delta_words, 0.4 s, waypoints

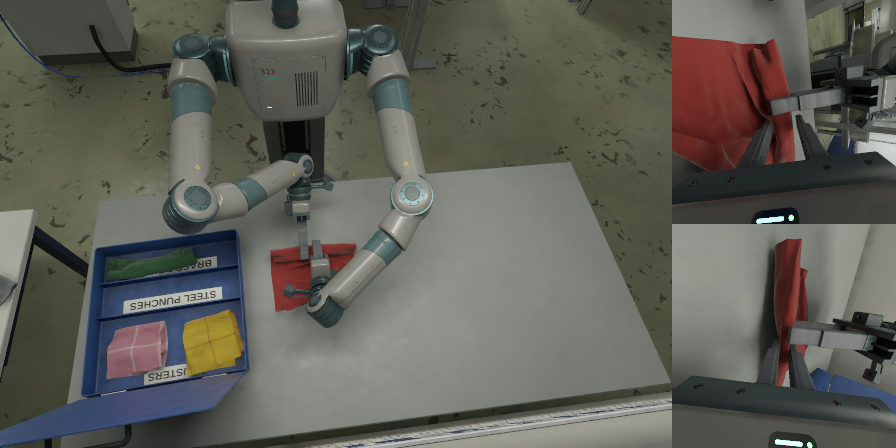R -52 1123 470, 8 68 -73, 8 -74 -67, 16. L -15 1114 474, -10 57 82, -6 -82 57, 44. Base. Camera 2045, 3 89 45, 100 -4 0

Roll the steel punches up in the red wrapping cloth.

R up 2 away 1 ccw 1 close 8 L up 4 near 4 tipaway 0 close 1 B500500500
